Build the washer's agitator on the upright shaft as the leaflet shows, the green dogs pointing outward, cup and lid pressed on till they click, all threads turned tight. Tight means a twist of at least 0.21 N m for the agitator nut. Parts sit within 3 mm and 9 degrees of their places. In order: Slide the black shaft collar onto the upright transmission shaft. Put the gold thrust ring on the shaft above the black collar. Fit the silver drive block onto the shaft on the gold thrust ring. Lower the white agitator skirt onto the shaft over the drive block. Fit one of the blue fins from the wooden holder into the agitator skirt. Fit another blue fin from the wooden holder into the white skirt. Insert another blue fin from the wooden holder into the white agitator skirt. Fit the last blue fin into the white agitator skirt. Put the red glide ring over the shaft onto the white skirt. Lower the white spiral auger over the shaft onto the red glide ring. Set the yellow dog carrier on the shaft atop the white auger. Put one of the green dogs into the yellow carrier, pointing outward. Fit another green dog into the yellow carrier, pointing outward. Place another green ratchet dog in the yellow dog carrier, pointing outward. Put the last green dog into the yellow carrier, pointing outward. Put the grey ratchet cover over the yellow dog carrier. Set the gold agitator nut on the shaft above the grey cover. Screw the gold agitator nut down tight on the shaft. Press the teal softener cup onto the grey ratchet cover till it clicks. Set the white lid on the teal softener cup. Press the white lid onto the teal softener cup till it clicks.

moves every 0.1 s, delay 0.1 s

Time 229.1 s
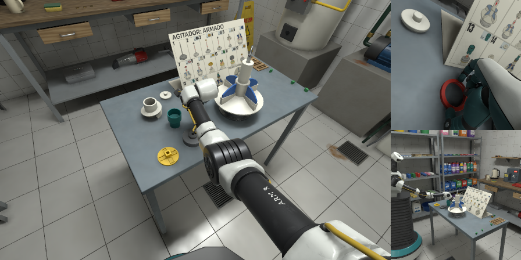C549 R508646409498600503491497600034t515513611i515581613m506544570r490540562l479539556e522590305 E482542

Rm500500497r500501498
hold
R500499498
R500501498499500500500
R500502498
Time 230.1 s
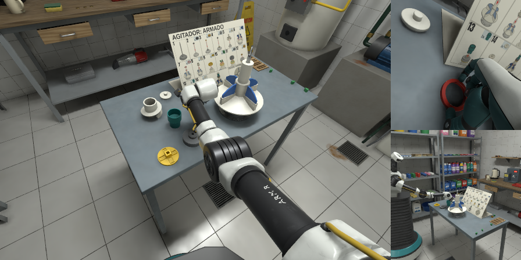C549 R508646409498600502492498600034t515513610i515581612m506544566r490541559l478540554e522589306 E482542

R500492498
R500488498
R499486499
R499487498
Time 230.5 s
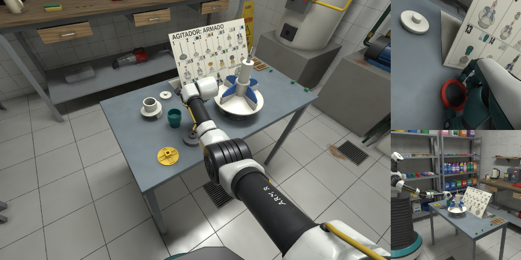C549 R508644409498600502492498600034t515513611i515581612m506544566r490541559l478540554e522590305 E482542

R499491499
hold
hold
hold
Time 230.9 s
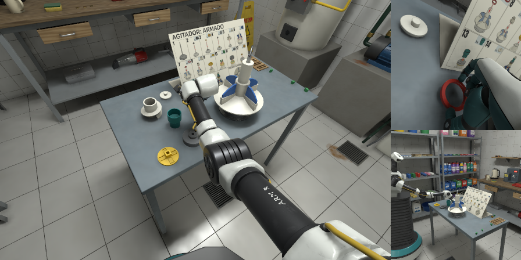C549 R508642409498600502492498600034t515513611i515581612m506544566r490541559l478540554e522590305 E482542

R500486498
R499475497500499500500
R494467492500497500500
R488467486499495500500
R481468480499493500500
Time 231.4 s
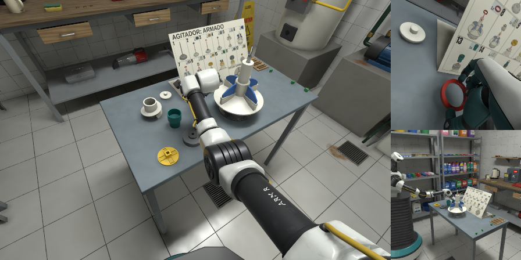C549 R508635408498600502490498600034t515513611i515581612m506544566r490541559l478540554e522591304 E482542

R478471477499492500500
R476476474499490500500
R475480472499490500500
R473484469500489500500
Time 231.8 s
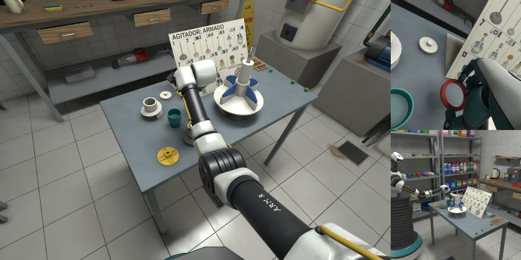C549 R500624401498600501480499598034t515513611i515581612m506544566r490541559l478540554e518595300 E482542

R472489468500489500500
R473497469501488499500
R475504471501489499500
R482511478500492500500
